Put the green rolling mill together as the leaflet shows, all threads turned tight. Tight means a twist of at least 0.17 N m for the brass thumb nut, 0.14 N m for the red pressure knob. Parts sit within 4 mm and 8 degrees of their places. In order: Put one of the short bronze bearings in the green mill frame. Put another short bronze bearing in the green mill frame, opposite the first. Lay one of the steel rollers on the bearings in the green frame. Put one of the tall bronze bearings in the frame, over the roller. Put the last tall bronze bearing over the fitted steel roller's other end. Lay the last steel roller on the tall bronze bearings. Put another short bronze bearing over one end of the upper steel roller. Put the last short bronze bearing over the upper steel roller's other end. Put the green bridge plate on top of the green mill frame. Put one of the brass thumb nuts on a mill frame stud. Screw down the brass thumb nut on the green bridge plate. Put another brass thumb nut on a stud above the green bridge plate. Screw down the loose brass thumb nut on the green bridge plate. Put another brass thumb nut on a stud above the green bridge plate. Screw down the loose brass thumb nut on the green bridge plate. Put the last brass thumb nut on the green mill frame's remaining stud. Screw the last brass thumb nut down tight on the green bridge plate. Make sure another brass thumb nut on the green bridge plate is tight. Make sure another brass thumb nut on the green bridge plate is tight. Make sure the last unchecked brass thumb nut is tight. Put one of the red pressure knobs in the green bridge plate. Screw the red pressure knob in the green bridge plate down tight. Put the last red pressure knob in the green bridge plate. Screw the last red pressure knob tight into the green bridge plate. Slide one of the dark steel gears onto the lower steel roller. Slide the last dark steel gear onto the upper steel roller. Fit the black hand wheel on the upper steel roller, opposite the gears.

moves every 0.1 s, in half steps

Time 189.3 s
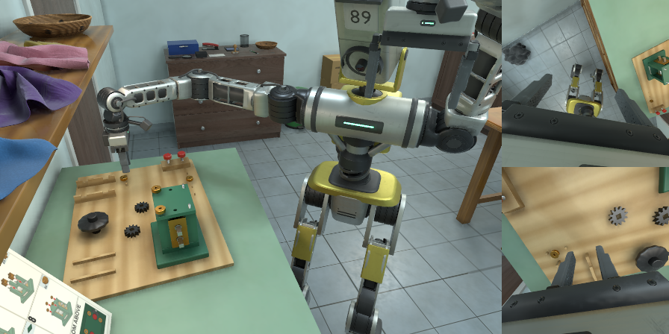C531 R403638484500600500530500405037e459587528 L561547381500600500409500541110e616521419

R441546595501438502500
R445546590500440500500
R457546571500452500500
R474542542501470502500
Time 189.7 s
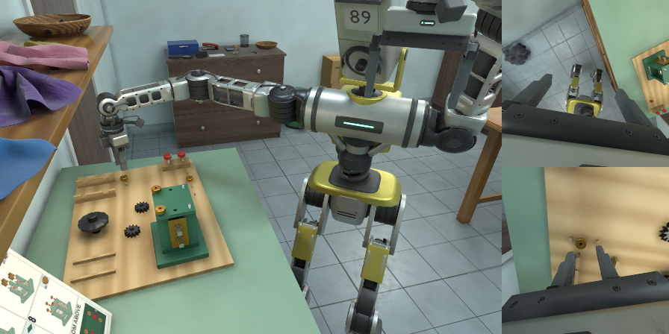C531 R392649502500600500564500423037e459587528 L561547381500600500409500541110e616521419

R489530516501486502500
R497514502
hold
hold
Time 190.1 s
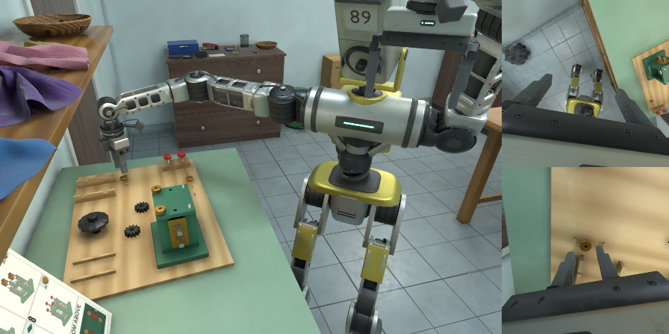C531 R391651503500600500567500425037e458587527 L561547381500600500409500541110e616521419

hold
R500518500
R502536499
R502540499
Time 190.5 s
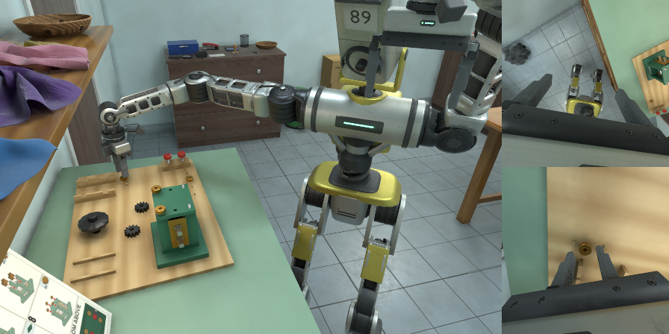C531 R391657503500600500567500425037e458588526 L561547381500600500409500541110e616521419

R502536499
R499522498
R499506498500498500463
hold
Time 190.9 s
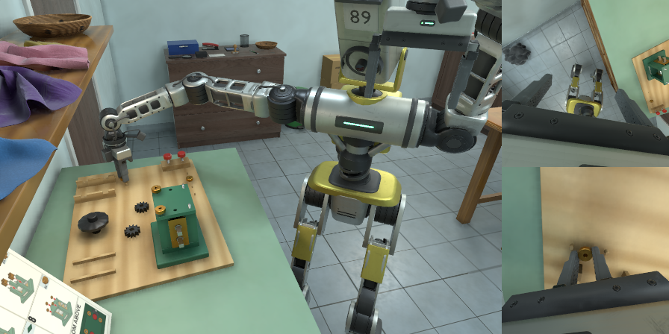C531 R391660503500600500567500426024e458588525 L561547381500600500409500541110e616521419

hold
hold
R500496500500498500500
R506474499500486500500
R517448494500468500500e515496528
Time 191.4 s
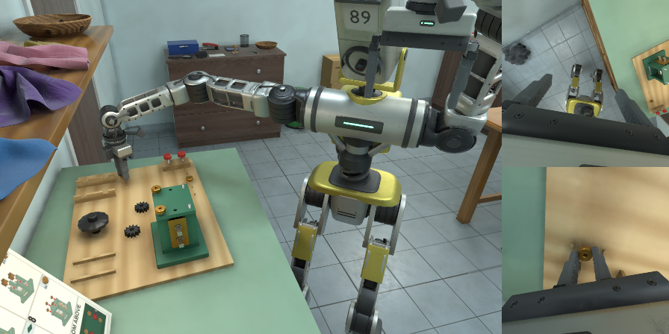C531 R392656503500600501573501432024e458588526 L561547381500600500409500541110e616521419

R548432483499440498500e531494551
R579428473499414498500
R600438467500402500500
R610450461499400498500
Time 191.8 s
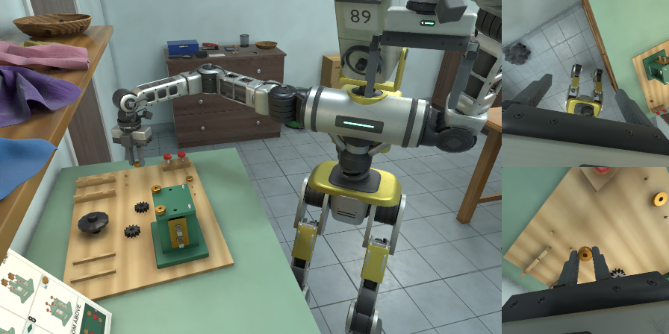C531 R410642496499600500600501490024e467585539 L561547381500600500409500541110e616520419

R615456458501400497500e537496541
R614462456501398497500e530500531
R610464447501398497500e517500516
R606462436501398497500e500504500
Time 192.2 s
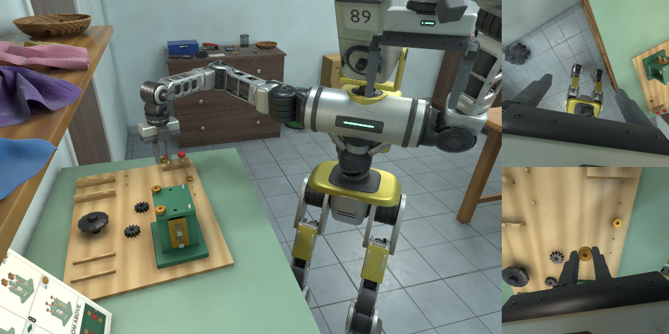C531 R435633485499600500578501563024e474584546 L561547381500600500409500541110e616520419

R594460424501398497500e479508480
R585460413501400497500
R571460401501400497500
R558462392501398497500
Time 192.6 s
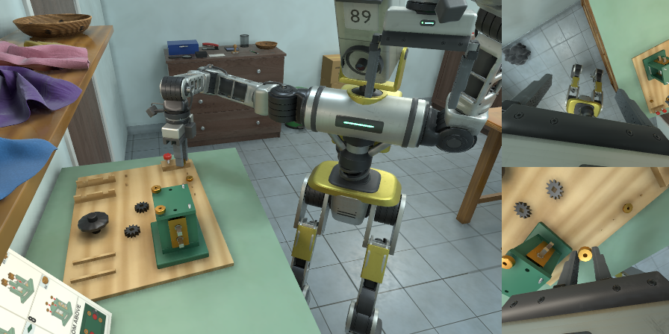C531 R452624466499600500512500599024e465586537 L561547381500600500409500541110e616520419

R544464384501398497500
R533464381501400497500
R527468378499400498500
R522474379498400501500
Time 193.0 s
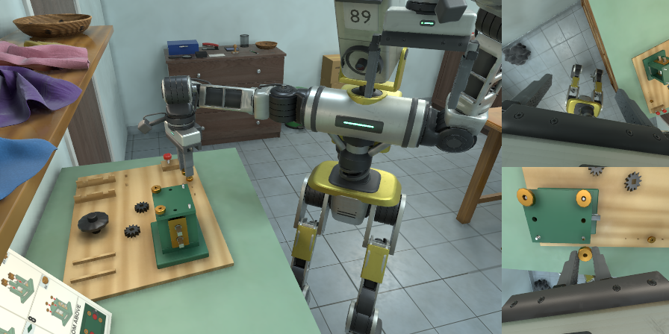C531 R459616439500600500438500579024e452588509 L561547381500600500409500541110e616520419

R520488380498404501500e483500372 Le498500501
R520506390500410500500e497490394
R512526427500432500500e500496439
R505540466498458501500e501502483
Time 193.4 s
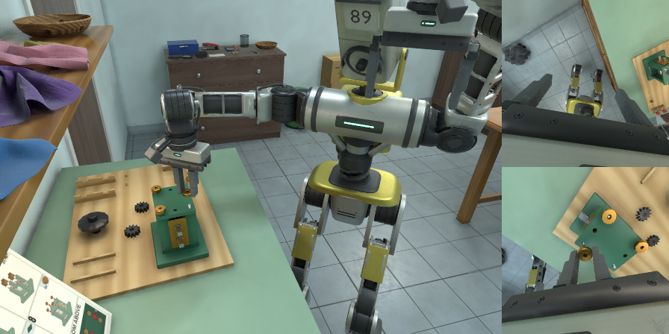C531 R463619419500600501405500531024e450587486 L561547381500600500409500541110e616520420

R501530490498480501500e499508498
Re500502504
hold
hold
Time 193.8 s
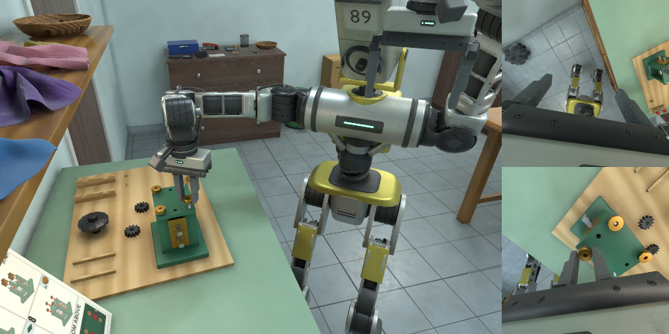C531 R463622419500600500403500526024e450588486 L561547381500600500409500541110e616520419

hold
R501502502
R500504504
R499506503
R500510500
